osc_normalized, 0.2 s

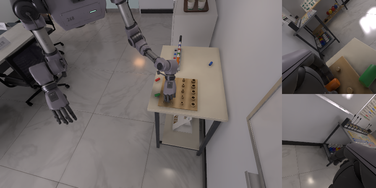R 380 -280 242, 0 0 -100, 100 0 0, 96, tips 15 -12 123, 26 105 124, 5 106 125, -16 106 122, -40 102 103. L 471 275 25, 7 7 -100, -71 71 0, 21, tips 15 -29 124, 22 -66 125, 5 -64 126, -11 -40 66, -27 -38 60. Base. Camera 956 -136 849, -58 26 -77, 52 85 -10

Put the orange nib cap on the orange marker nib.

[0.000, 0.000, 0.000, 0.000, 0.000, 0.000, -1.00, 0.000, 0.000, 0.000, 0.000, 0.000, 0.000, 0.000, 0.000, 0.000, 0.000, 0.000, 0.000, 0.000, 0.000, 0.000, 0.000, 0.000, 0.000, 0.000, 0.000, 0.000, 0.74, 0.000, -0.017, 0.000, -0.002, 0.019, 0.000, 0.000, 0.031, 0.000, 0.000, 0.000, 0.000, 0.000, 0.000, 0.000, 0.000, 0.000, 0.000]
